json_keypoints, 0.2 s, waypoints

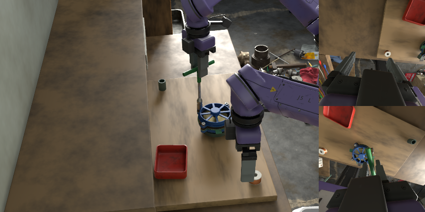R 494 -106 215, -1 0 -100, 56 -83 0, 24. L 410 261 206, 0 0 -100, 0 -100 0, 94. Base. Camera 538 1027 982, 6 -78 -62, -100 -1 -7
{"right": {"points": [495.2, -105.6, 334.7, 481.9, -87.3, 214.8, 506.8, -123.7, 214.6]}, "left": {"points": [409.7, 260.2, 325.8, 409.5, 203.7, 205.6, 409.9, 317.7, 206.1]}, "base": [0.0, 0.0, 0.000]}

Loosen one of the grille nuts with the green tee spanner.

{"right": {"points": [495.0, -105.8, 334.7, 488.6, -97.3, 214.7, 499.9, -114.0, 214.6]}, "left": {"points": [409.9, 260.3, 325.7, 409.8, 203.8, 205.5, 410.1, 317.8, 205.9]}, "base": [-0.2, 0.0, 0.000]}
